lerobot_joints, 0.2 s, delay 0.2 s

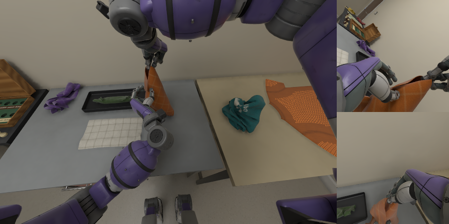R joints 127 14 -99 98 69 -92 130, 536 30 1093, 13 23 -96, 76 -65 -6, 0, tips 17 43 126, 24 50 126, 6 48 127, -10 43 55. L joints 31 12 -51 115 -69 -80 157, 494 56 1010, 96 -26 -5, -26 -97 0, 23, tips 15 -28 125, 24 -66 125, 6 -66 126, -10 -40 67. Torso joints 464. Base. Head -5 55. Camera 143 -6 1341, 57 -5 -82, -9 -100 0
{"right_j1.pos": 127.4, "right_j2.pos": 13.7, "right_j3.pos": -98.8, "right_j4.pos": 97.7, "right_j5.pos": 68.6, "right_j6.pos": -91.7, "right_j7.pos": 129.7, "right_grip.pos": 0, "right_thumb_x.pos": 17.1, "right_thumb_y.pos": 42.6, "right_thumb_z.pos": 125.7, "right_index_x.pos": 24.4, "right_index_y.pos": 49.6, "right_index_z.pos": 125.5, "right_middle_x.pos": 6.2, "right_middle_y.pos": 48.2, "right_middle_z.pos": 126.5, "right_ring_x.pos": -9.9, "right_ring_y.pos": 42.8, "right_ring_z.pos": 55.4, "left_j1.pos": 30.6, "left_j2.pos": 11.6, "left_j3.pos": -51.3, "left_j4.pos": 115.5, "left_j5.pos": -68.6, "left_j6.pos": -80.1, "left_j7.pos": 156.6, "left_grip.pos": 24, "left_thumb_x.pos": 15.0, "left_thumb_y.pos": -28.0, "left_thumb_z.pos": 124.6, "left_index_x.pos": 23.7, "left_index_y.pos": -65.8, "left_index_z.pos": 125.0, "left_middle_x.pos": 6.2, "left_middle_y.pos": -65.7, "left_middle_z.pos": 125.6, "left_ring_x.pos": -9.8, "left_ring_y.pos": -40.2, "left_ring_z.pos": 66.5, "t1.pos": 464.2, "forward.pos": 0.0, "left.pos": 0.0, "turn_left.pos": 0.0, "pan.pos": -4.9, "tilt.pos": 54.9}

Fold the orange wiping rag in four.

{"right_j1.pos": 127.4, "right_j2.pos": 13.7, "right_j3.pos": -98.8, "right_j4.pos": 97.7, "right_j5.pos": 68.6, "right_j6.pos": -91.7, "right_j7.pos": 129.7, "right_grip.pos": 0, "right_thumb_x.pos": 18.8, "right_thumb_y.pos": 75.5, "right_thumb_z.pos": 110.5, "right_index_x.pos": 18.9, "right_index_y.pos": 33.4, "right_index_z.pos": 118.0, "right_middle_x.pos": 4.2, "right_middle_y.pos": 32.7, "right_middle_z.pos": 116.7, "right_ring_x.pos": -9.8, "right_ring_y.pos": 42.0, "right_ring_z.pos": 56.0, "left_j1.pos": 31.1, "left_j2.pos": 11.2, "left_j3.pos": -51.1, "left_j4.pos": 115.0, "left_j5.pos": -68.3, "left_j6.pos": -79.9, "left_j7.pos": 156.4, "left_grip.pos": 8, "left_thumb_x.pos": 15.1, "left_thumb_y.pos": -35.7, "left_thumb_z.pos": 124.6, "left_index_x.pos": 23.8, "left_index_y.pos": -57.7, "left_index_z.pos": 125.9, "left_middle_x.pos": 6.2, "left_middle_y.pos": -56.7, "left_middle_z.pos": 125.7, "left_ring_x.pos": -9.8, "left_ring_y.pos": -40.3, "left_ring_z.pos": 66.0, "t1.pos": 464.2, "forward.pos": 0.0, "left.pos": 0.0, "turn_left.pos": 0.0, "pan.pos": -4.9, "tilt.pos": 54.9}
